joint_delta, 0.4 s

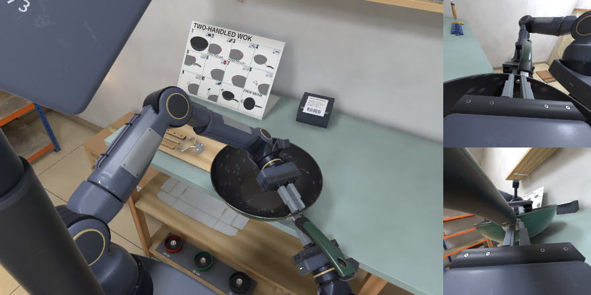R joints 74 81 43 115 61 47 7, 441 -138 66, 59 76 28, 81 -57 -15, 7. L joints -4 73 14 65 39 80 63, 461 -119 90, -56 -80 -22, -83 54 14, 13. Torso joints 525. Base. Camera -65 -205 746, 64 38 -67, 52 -86 0

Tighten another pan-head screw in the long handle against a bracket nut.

R499501501500500499499497 L454453409563591450927499 B500500500
